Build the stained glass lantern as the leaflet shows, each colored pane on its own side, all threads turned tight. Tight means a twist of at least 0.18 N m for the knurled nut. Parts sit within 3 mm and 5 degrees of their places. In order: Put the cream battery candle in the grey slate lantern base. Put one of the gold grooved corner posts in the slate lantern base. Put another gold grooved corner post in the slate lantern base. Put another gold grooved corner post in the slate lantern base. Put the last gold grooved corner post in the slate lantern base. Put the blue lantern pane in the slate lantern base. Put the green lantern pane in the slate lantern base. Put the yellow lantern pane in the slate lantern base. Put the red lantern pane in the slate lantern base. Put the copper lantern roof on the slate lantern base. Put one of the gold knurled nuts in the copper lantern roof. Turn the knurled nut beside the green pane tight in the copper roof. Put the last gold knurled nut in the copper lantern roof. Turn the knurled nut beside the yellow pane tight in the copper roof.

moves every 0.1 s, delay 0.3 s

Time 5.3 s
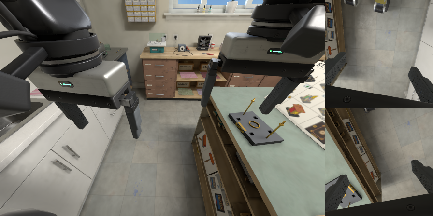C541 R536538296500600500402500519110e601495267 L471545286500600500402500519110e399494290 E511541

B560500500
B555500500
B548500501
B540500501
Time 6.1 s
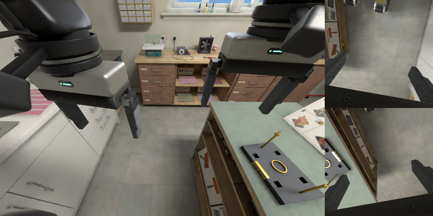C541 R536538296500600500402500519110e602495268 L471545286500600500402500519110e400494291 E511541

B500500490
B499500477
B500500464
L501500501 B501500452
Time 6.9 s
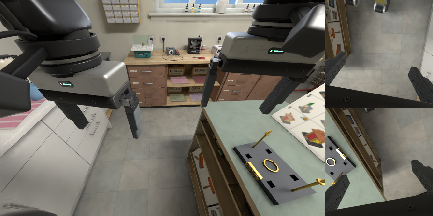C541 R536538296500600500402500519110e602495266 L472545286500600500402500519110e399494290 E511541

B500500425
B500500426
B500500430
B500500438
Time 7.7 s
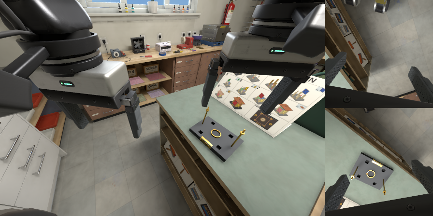C541 R537538296500600500402500519110e602495266 L472545286500600500402500519110e399494290 E511541

R499500501 L499500499
hold
L499500500
hold
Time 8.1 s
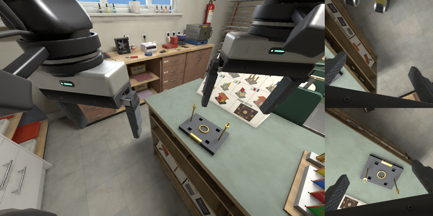C541 R536538296500600500402500519110e601495266 L472545286500600500402500519110e400494290 E511541

hold
E498500
E484501
E457504
E423507
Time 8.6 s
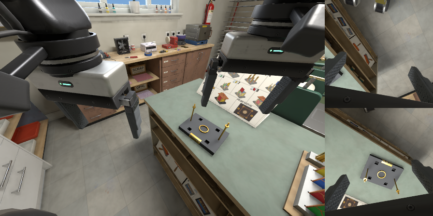C541 R536538296500600500402500519110e601495267 L471545286500600500402500519110e399494290 E511541

E391509
E367511
E355512
E356512
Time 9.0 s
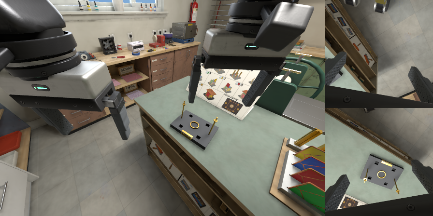C542 R526538301500600500400500504110e595495281 L464544282500600500400500504110e392494275 E503542

E370511
E396509
E431506
hold
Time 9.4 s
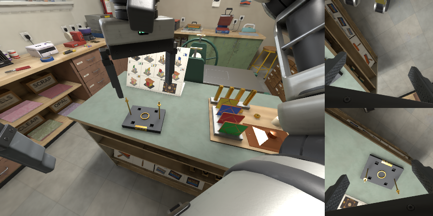C545 R483537305500600500414500448110e551494327 L441543254500600500414500448110e385493209 E469545

hold
hold
hold
hold
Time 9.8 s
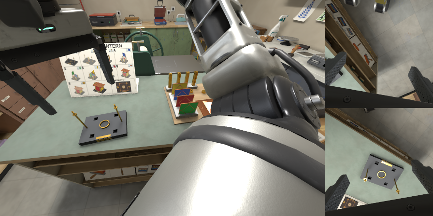C547 R457536295500600500439500421110e513493340 L437543233500600500439500421110e401492170 E448547

hold
R501501501500500500460
R508504506500502500460
R517508513500505500460
R525511519500507500486
R530514523500509500500
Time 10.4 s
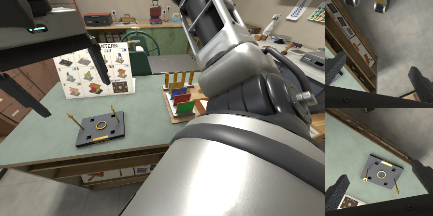C547 R457537295500600500440500420084e513494341 L437543232500600500440500420110e402492169 E447547

R535516528500511500500e544518511
R539518531500513499500e551521509
R541519532500515499500
R541519532500516500500
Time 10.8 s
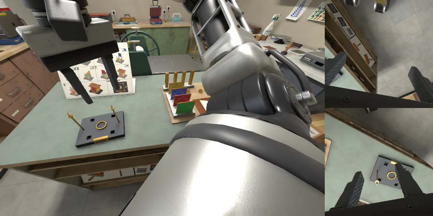C547 R468542303499600500431500428056e528501346 L437543232500600500440500420110e402492169 E447547

R542519532500517500500
R542519532501518499500
R541519533501519499500
R541519533500519499500
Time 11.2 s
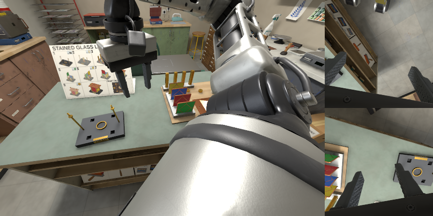C547 R485550317499600500416499445056e552514347 L437543232500600500440500420110e402492168 E447547

R542519533500519499500
R542519533501520500500
R541519533501520500500e533530470
R541519533500520499500e529522470
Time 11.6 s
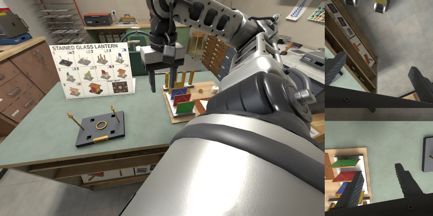C547 R501557330500600500406500467056e569525341 L437543232500600500440500420110e402492169 E447547

R541519533500520499500e526510470
R542519534501521499500e526498469
R542519534501520500500e523489471
R542519534501520500500e517485476
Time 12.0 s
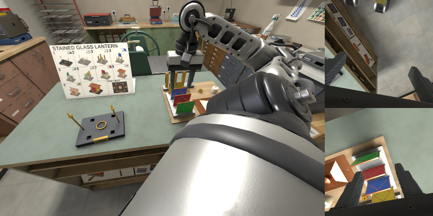C547 R518566343499600499400499496056e584538328 L437543232500600500440500420110e402492169 E447547

R542519534501519499500e511490483
R541518535501519500500
R541519534501518500500
R541519534501518500500
